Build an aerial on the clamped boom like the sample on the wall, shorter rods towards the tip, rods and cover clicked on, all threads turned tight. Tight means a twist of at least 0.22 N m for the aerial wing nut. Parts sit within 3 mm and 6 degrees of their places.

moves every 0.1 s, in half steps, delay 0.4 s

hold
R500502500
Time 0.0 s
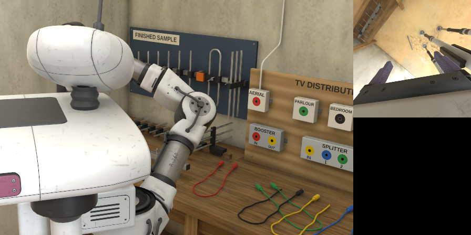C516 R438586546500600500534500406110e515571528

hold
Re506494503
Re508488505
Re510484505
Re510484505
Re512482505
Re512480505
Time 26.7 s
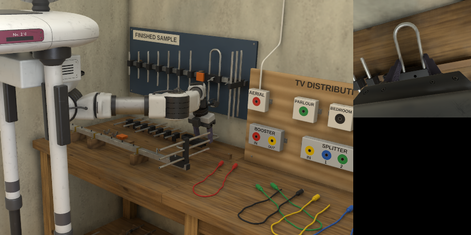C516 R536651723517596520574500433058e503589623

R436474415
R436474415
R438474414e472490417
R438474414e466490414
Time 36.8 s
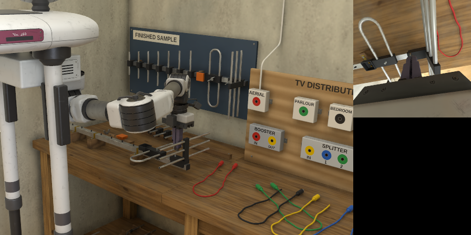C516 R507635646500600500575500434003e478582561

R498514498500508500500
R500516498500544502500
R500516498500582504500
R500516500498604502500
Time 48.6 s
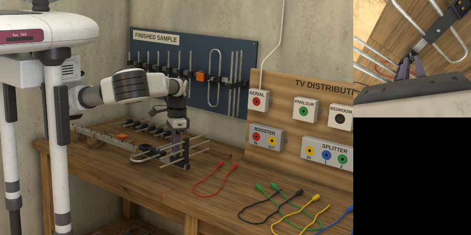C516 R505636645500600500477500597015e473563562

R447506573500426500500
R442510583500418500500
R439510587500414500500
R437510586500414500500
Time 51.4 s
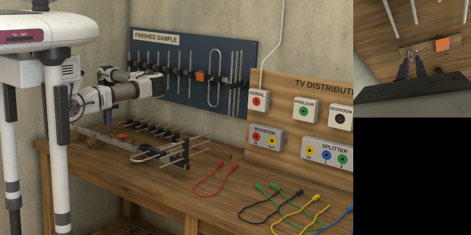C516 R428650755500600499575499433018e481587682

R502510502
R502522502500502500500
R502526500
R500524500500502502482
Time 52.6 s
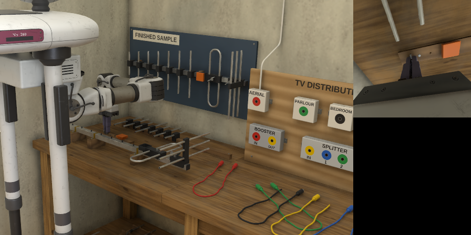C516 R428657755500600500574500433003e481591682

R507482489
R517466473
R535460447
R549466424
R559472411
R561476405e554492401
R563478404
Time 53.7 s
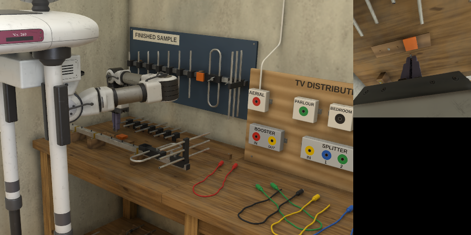C516 R445646730500600501575501433003e496585656

R563478406
R563478406
R561478405
R563480406
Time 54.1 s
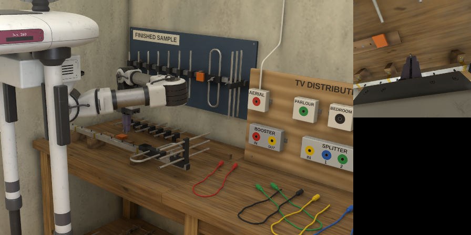C516 R458641710500600501575500433003e502582631

R563480408
R561478407e467512384
R561478407e459510388
R559486413e455510399
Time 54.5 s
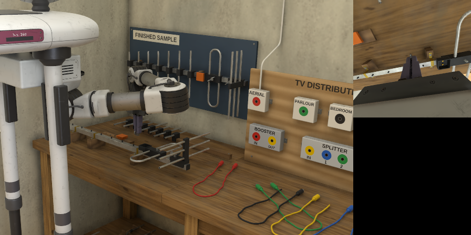C516 R471636689500600500575500433003e500581604

R552494423
R538508443
R523520466
R509516485
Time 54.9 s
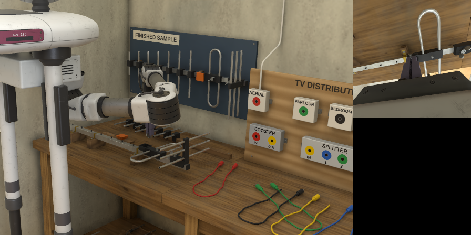C516 R484632670500600500575501433003e492584580

hold
R500500500
hold
R500502500
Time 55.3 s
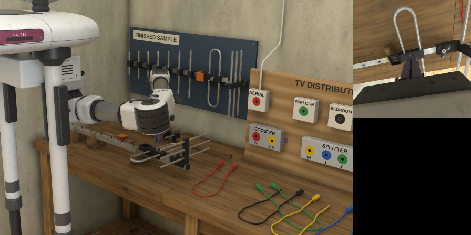C516 R490635661500600500575500433003e487586572

R496510496
R493516493
R494516495
R496514498
R498514498
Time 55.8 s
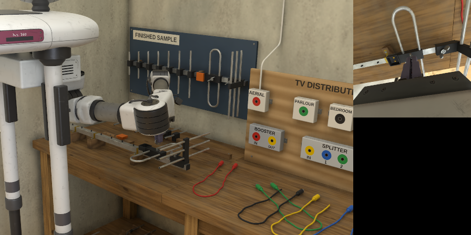C516 R489636661500600500575500433003e487587571

R500514500500508500500
R500510500500544500500
R500506500500582498500
R500506500500604500500
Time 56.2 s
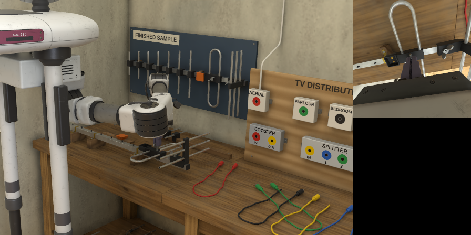C516 R488639660500600500574500433003e486588570

R500506500500608500500
R500506500500608500500
R500506502500608500500
R500506502500608500500
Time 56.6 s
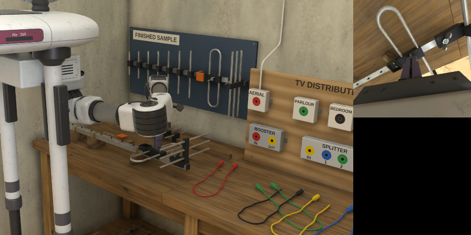C516 R488639660500600500534500406003e486586570

R500506502500602500500
R500506502500566500500e500498500
hold
hold
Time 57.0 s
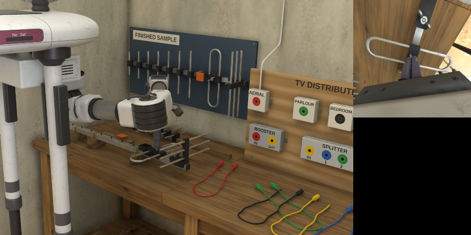C516 R488639660500600500458500409003e485582570

hold
R500506502500502500535
hold
hold
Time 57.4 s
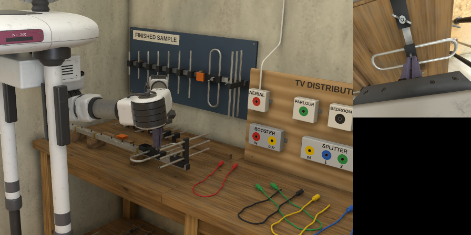C516 R488639660500600500434500425003e485582570

hold
hold
hold
hold
hold
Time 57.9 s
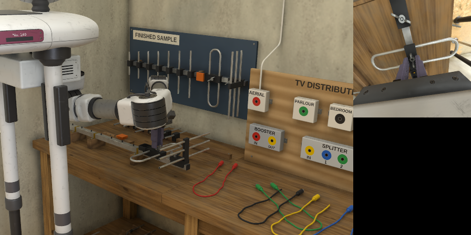C516 R488640660500600500433500425033e485582570

R504498502
R507498509
R504498518
R493500529
R493500535
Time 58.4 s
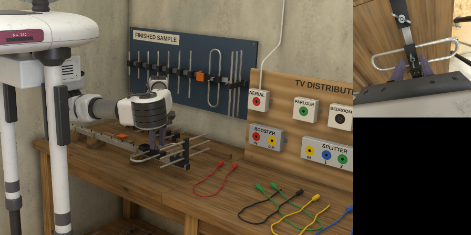C516 R489640660500600500433500425038e485582570

R507500535
R524500520
R540500506
R542502486
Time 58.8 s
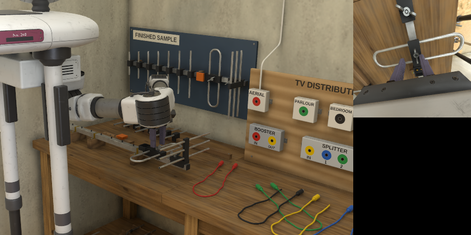C516 R488640666500600500433500425038e489581576

R533502469
R518500460
R495500463
R474500477
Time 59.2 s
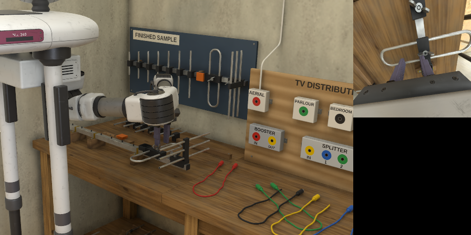C516 R494640667500600500433500425038e490582577

R461500492
R459500512500498500500
R465500533
R482502540
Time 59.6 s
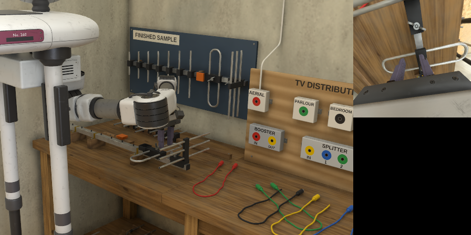C516 R495640661500600500433500426038e486582571

R504502539
R524500524
R537500508
R540502486
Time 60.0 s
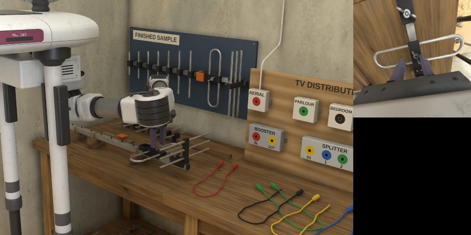C516 R488640665501600500434500425038e489581575

R533500469
R518500462
R495500465
R476500478
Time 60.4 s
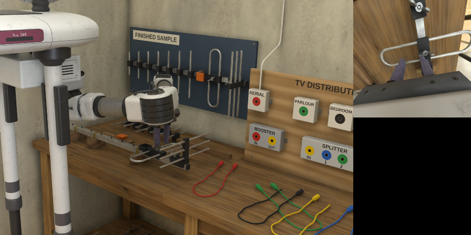C516 R494640667500600500434500425038e490581577

R463502492
R459502512
R463500533
R480500540
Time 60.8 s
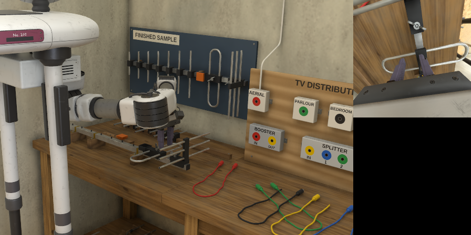C516 R495640661501600500433501425038e486582571

R503500536
R526500527
R539500510
R541502488
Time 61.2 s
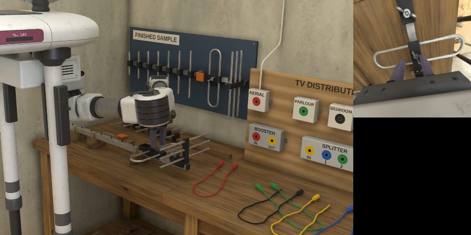C516 R488640665500600500434500425039e489581575

R535502469
R520500462
R495500463
R476500478
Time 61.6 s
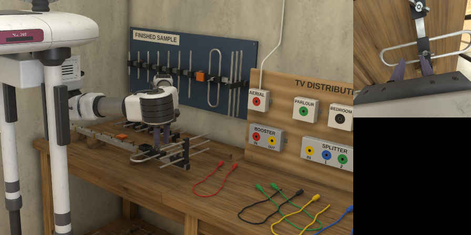C516 R494640667500600500434500425038e490581577

R463500492e495504489
R459500512
R463502533
R480502540
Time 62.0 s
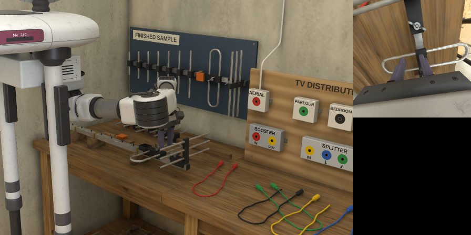C516 R495640661501600500434501425037e486582571

R502500538
R526500527
R537500510
R541500490
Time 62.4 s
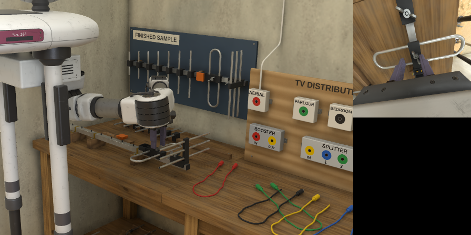C516 R488641665501600500434500425039e489582575

R539500470
R525494468
R512484483
R495478493500500500480
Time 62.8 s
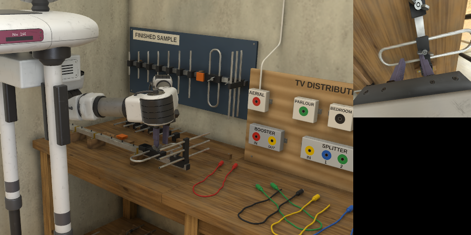C516 R494641667500600500434500425038e490582577

R475482490
R459490484
R456494482
R467498487
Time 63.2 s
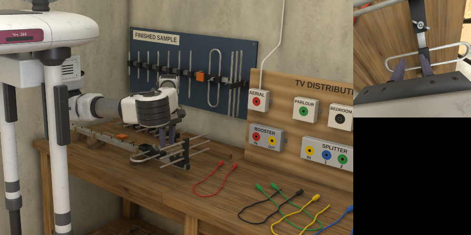C516 R497638663500600500434500425038e487581573

hold
R496502500
hold
hold
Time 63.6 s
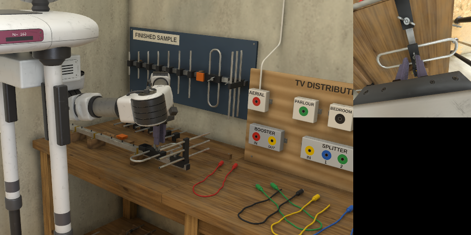C516 R489636660501600500434501425018e485580570

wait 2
R500512500
R500522500500500500482
R500518500
hold
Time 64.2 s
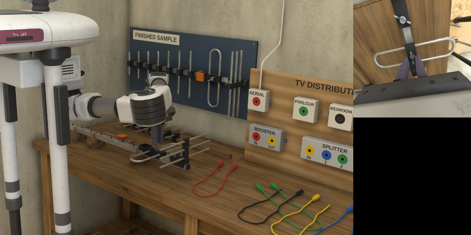C516 R488637660500600500434500425018e485580570

hold
hold
hold
R500500500500506500500
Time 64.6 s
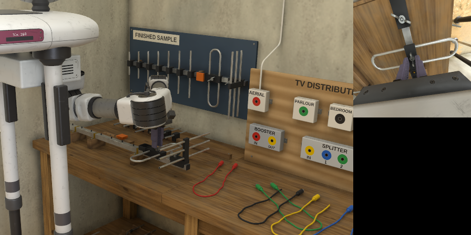C516 R488640660500600500434500425017e485581570

R500500500500544500500
R500500500500584500500
R500500500500604500500
R500500500500608500500
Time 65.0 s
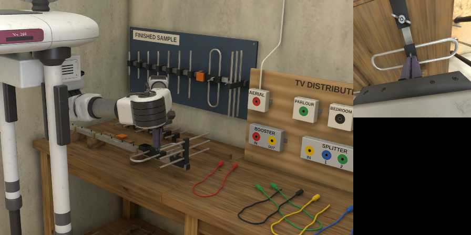C516 R488640660500600500433500426003e485581570

R500500500500608500500e498484502
R500500500500608500500
R500500500500608500500
R500500500500608500500
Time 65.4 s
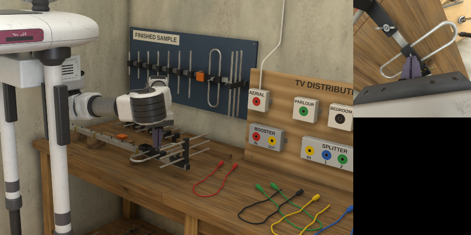C516 R488640660500600500403500476003e484577570

R500500500500608500500
R500500500500602500500
R500500498500568500500
hold
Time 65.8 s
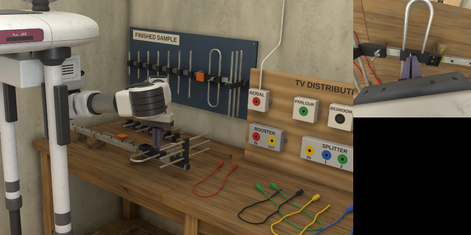C516 R488640660501600500415501552003e483572570

hold
R500500500500504500500
R500500500500504500512
hold
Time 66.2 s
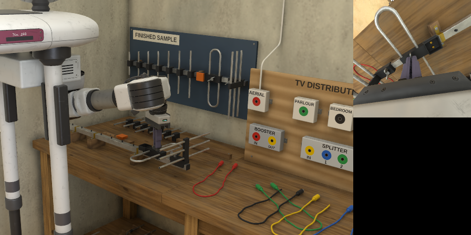C516 R488640660501600500456500590003e483569571

hold
hold
hold
hold
R500498500
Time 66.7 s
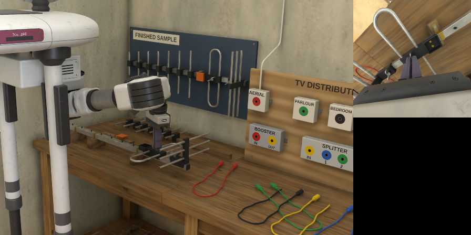C516 R488640660501600500457500590014e483569571

R500482500
R500468502500496500500
R493468511500484500500
R488480525500468500539
R478494540500450500500
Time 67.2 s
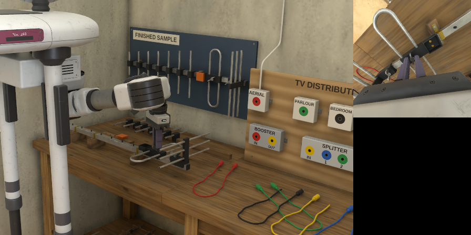C516 R488639660500600500458500591015e482568571

R473502552500434500500
R468508561500422500500
R465512567500416500500
R465514569500414500500
